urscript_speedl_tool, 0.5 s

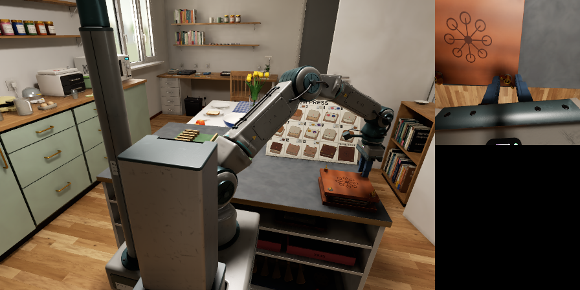R 558 483 804, 1 100 0, 14 0 99, 28. Base. Camera 560, 0 42 91, 100 1 0

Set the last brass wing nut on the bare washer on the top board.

speedl(in_tool([0.007, 0.004, -0.044, 0.00, 0.00, 0.00]), a=5)
rq_move(190)
set_base([0.000, 0.000, 0.000])
